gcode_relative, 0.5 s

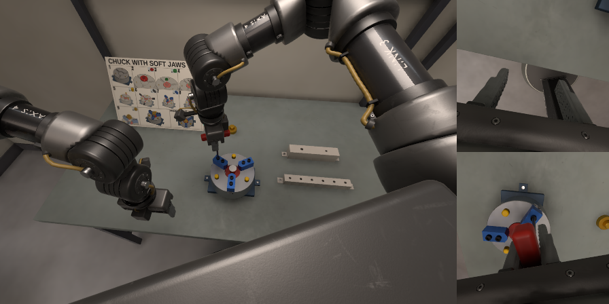R 482 -86 1019, 0 0 -100, 100 -7 0, 17. L 333 121 973, 0 0 -100, -38 -92 0, 69. Base. Head -17 56. Camera 119 -21 1510, 54 -17 -83, -30 -96 0

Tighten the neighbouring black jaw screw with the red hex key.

T1 G91 G1 X6.6 Y-5.9 Z-0.1 A0.3 B0.2 C-61.9 S0.0
